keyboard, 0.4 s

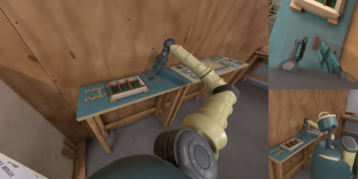R 181 381 705, -37 92 -16, -42 0 91, 44. Camera 457, -1 63 77, 100 1 0

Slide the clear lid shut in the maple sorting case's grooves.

> a23 f5 s5 q1 l1
